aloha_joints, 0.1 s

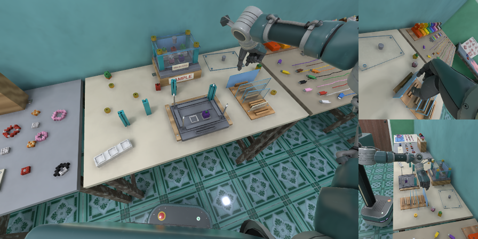R joints 102 34 -114 74 67 -78 95, 691 -244 126, -1 -1 -100, 64 -77 0, 19, tips 15 23 124, 15 71 126, 7 43 74, -10 40 66, -21 39 59. Torso joints 616. Base. Head 3 57. Camera 124 1 544, 54 3 -84, 6 -100 0
[1.788, 0.588, -1.994, 1.288, 1.172, -1.356, 1.654, 0.20, 0.015, 0.023, 0.124, 0.015, 0.071, 0.126, 0.007, 0.043, 0.074, -0.010, 0.040, 0.066, -0.021, 0.039, 0.059, 0.616, 0.000, 0.000, 0.000, 0.060, 0.991]

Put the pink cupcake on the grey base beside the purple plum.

[1.741, 0.613, -1.970, 1.150, 1.168, -1.211, 1.442, 0.20, 0.015, 0.023, 0.125, 0.015, 0.070, 0.125, 0.006, 0.043, 0.074, -0.010, 0.040, 0.066, -0.021, 0.039, 0.060, 0.616, 0.000, 0.000, 0.000, 0.060, 0.991]
